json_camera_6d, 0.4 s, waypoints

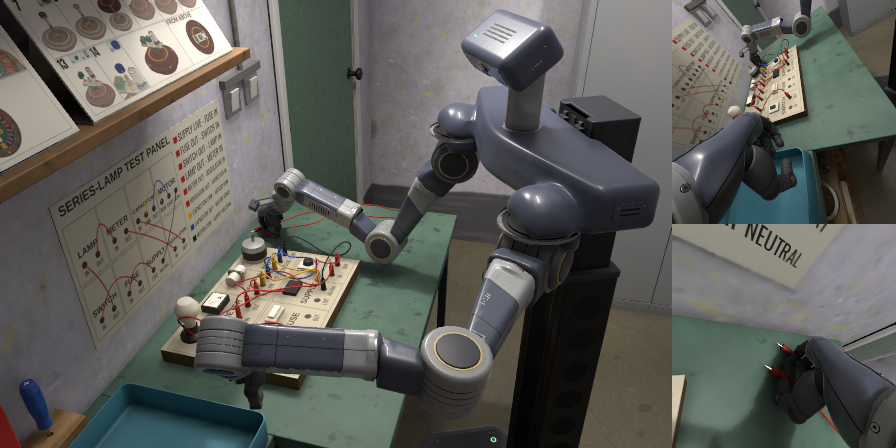R -193 37 1724, 5 87 49, -60 -37 71, 0, tips 18 36 105, 19 56 107, 6 45 63, -10 43 56, -22 41 51. L -128 281 962, 5 87 50, 4 50 -87, 10, tips 18 -30 106, 18 -65 108, 6 -44 75, -10 -40 66, -21 -39 59. Base. Camera 874, -5 -87 -50
{"right": {"position": [-0.193, 0.037, 1.724], "rotation": [-0.796, 0.332, -0.506, -0.603, -0.370, 0.707], "gripper": 0.000, "thumb": [0.018, 0.036, 0.105], "index": [0.019, 0.056, 0.107], "middle": [0.006, 0.045, 0.063], "ring": [-0.010, 0.043, 0.056], "little": [-0.022, 0.041, 0.051]}, "left": {"position": [-0.128, 0.281, 0.962], "rotation": [0.998, -0.062, 0.007, 0.037, 0.496, -0.867], "gripper": 0.010, "thumb": [0.018, -0.030, 0.106], "index": [0.018, -0.065, 0.108], "middle": [0.006, -0.044, 0.075], "ring": [-0.010, -0.040, 0.066], "little": [-0.021, -0.039, 0.059]}, "base": [0.000, 0.000, 0.000]}

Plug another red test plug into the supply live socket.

{"right": {"position": [-0.179, 0.016, 1.694], "rotation": [-0.796, 0.334, -0.504, -0.603, -0.369, 0.707], "gripper": 0.000, "thumb": [0.020, 0.049, 0.099], "index": [0.022, 0.044, 0.100], "middle": [0.006, 0.045, 0.063], "ring": [-0.010, 0.043, 0.056], "little": [-0.021, 0.041, 0.051]}, "left": {"position": [-0.128, 0.281, 0.962], "rotation": [0.998, -0.062, 0.007, 0.037, 0.496, -0.867], "gripper": 0.010, "thumb": [0.018, -0.030, 0.106], "index": [0.018, -0.065, 0.108], "middle": [0.006, -0.043, 0.075], "ring": [-0.010, -0.040, 0.066], "little": [-0.021, -0.039, 0.059]}, "base": [0.000, 0.000, 0.000]}
